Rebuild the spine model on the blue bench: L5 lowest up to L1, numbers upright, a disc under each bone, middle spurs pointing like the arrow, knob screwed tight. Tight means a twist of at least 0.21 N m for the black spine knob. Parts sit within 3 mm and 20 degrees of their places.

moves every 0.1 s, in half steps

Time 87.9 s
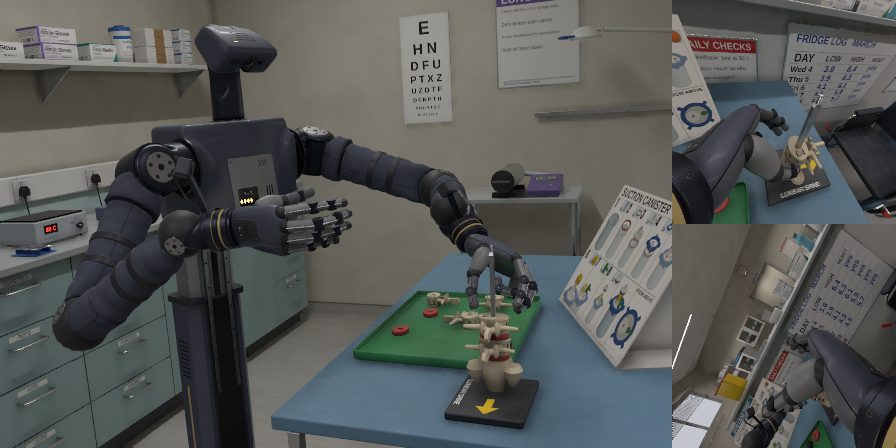C510 R492538503590483541543509410096t515488623i521606624m504606625r487607622l472604602e382590540 L559587524474572436407500538054t515488625i524418625m507419625r490459566l479460558e555556645

L520488553l500500501e521490551
L513492534e514490537
L506496516l501501501e507494519
hold
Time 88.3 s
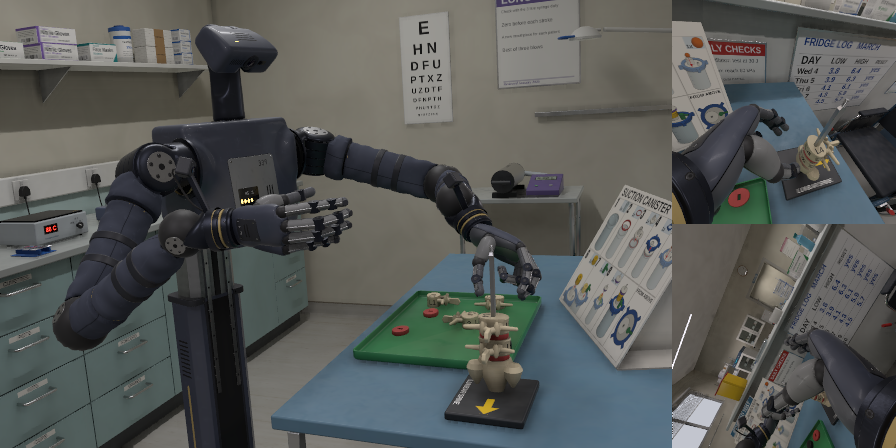C510 R492538503590483541543509410096t515488623i521606624m504606625r487607622l472604602e382590540 L563585532474572436407500538054t515488625i524418625m507419625r490460566l479461559e558555654

hold
hold
hold
Lt500502500i499497501m499503499
Lt500509501i497489501m498520490
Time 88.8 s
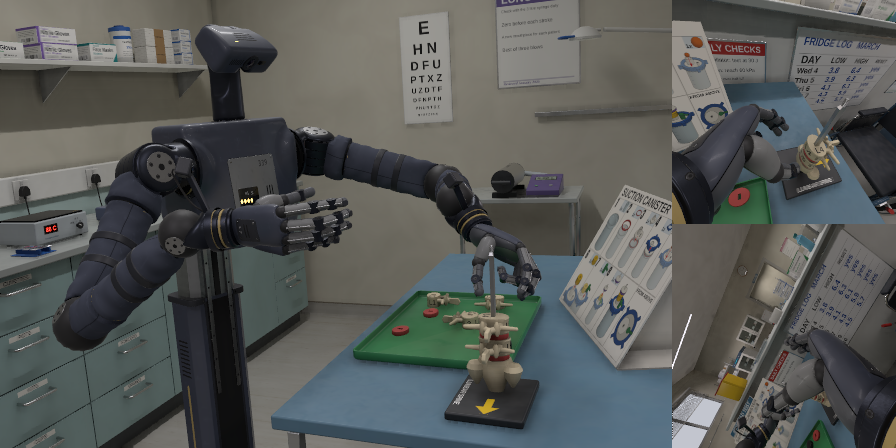C510 R492538503590483541543509410096t515488623i521606624m504606625r487607622l472604602e382590540 L563585532474572436408500538055t515489625i523416626m506421624r490460566l479461560e558555654

Lt500518500i495483500m499534470
Lt500521499i494481498m500531461
Lt500515497i494487497m502517463
Lt500508498m501505481
